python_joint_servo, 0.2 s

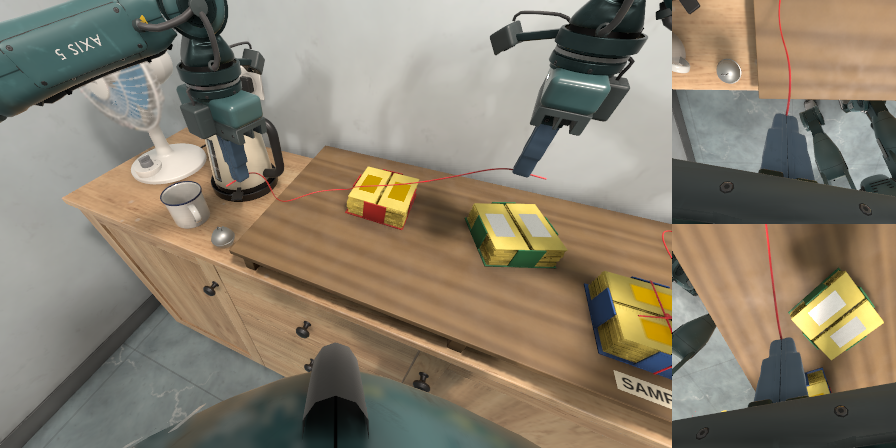R joints 107 54 -84 103 -75 106 -6, 432 -253 1073, 1 1 -100, 85 -53 0, 0. L joints 99 35 -82 94 -82 103 24, 475 149 1033, 0 1 -100, -59 -81 -1, 0. Torso joints 353. Base. Head 0 45. Camera 111 0 1283, 71 0 -71, 0 -100 0
right.servo_j([1.872, 0.944, -1.464, 1.800, -1.309, 1.851, -0.112])
right.gripper.move(0.000)
left.servo_j([1.732, 0.613, -1.432, 1.636, -1.427, 1.795, 0.414])
left.gripper.move(0.000)
torso.move(0.353)
base.move(0.000, 0.000, 0.000)
head.move(-0.001, 0.785)

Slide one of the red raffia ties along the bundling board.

right.servo_j([1.984, 1.051, -1.518, 1.789, -1.269, 1.913, -0.420])
left.servo_j([1.888, 0.612, -1.491, 1.659, -1.290, 1.806, 0.202])
torso.move(0.351)
